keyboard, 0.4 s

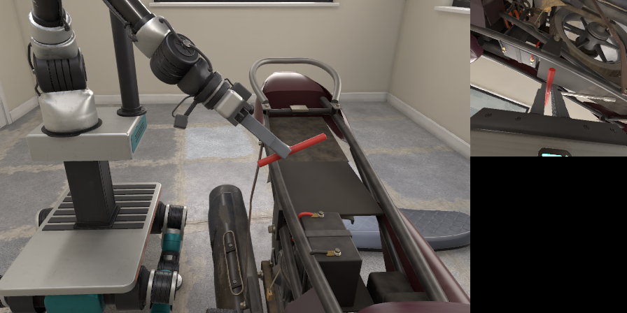R 94 306 674, 75 66 -1, -16 21 96, 14. Camera 1145, 0 43 90, 100 0 0

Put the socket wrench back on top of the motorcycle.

> d39 f3 w25 i5 e4 j9 x14
